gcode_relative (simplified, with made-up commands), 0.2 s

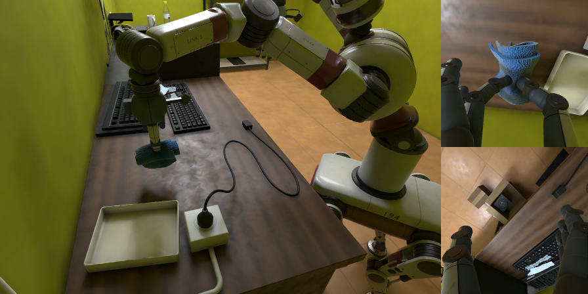R 547 0 256, 0 0 -100, 0 100 0, 126, tips 0 -75 145, 23 74 147, 0 74 147, -23 74 147. L 643 570 133, 4 -7 -100, -69 72 -8, 4, tips 0 11 144, 23 -81 144, 0 -11 146, -23 -80 144. Camera 254 961 504, 37 -72 -58, -88 -47 2

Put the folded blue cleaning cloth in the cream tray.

T1 G91 G1 X-0.1 Y0.0 Z0.0
T2 G91 G1 X-1.5 Y42.9 Z3.4 A-2.9 B-2.7 C-4.3 S0.0
T2 M100 (index) 0.0 1.5 0.4
